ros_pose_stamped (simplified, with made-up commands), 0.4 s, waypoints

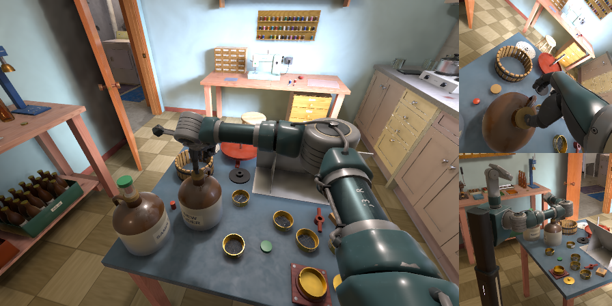R 661 -127 240, -1 5 -100, 86 -50 -4, 63, tips 13 7 123, 24 85 125, 7 85 125, -10 41 66, -22 39 60. Base. Camera 128 -35 681, 75 -29 -60, -37 -93 0
pose: {position: {x: 0.6614, y: -0.1271, z: 0.2403}, orientation: {x: -0.867, y: -0.498, z: -0.007, w: 0.025}}
gripper: {position: 0.0633}
thumb: {thumb_x: 0.0132, thumb_y: 0.0067, thumb_z: 0.1233}
index: {index_x: 0.0243, index_y: 0.0849, index_z: 0.1248}
middle: {middle_x: 0.0065, middle_y: 0.0850, middle_z: 0.1252}
ring: {ring_x: -0.0101, ring_y: 0.0405, ring_z: 0.0662}
little: {little_x: -0.0216, little_y: 0.0392, little_z: 0.0596}
base: {forward: 0.0000, left: 0.0000, turn_left: 0.000}

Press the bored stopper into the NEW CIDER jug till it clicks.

pose: {position: {x: 0.6603, y: -0.1299, z: 0.2409}, orientation: {x: -0.868, y: -0.497, z: -0.004, w: 0.003}}
gripper: {position: 0.0583}
thumb: {thumb_x: 0.0173, thumb_y: 0.0113, thumb_z: 0.1253}
index: {index_x: 0.0241, index_y: 0.0847, index_z: 0.1253}
little: {little_x: -0.0214, little_y: 0.0393, little_z: 0.0598}
base: {forward: 0.0000, left: 0.0001, turn_left: 0.000}
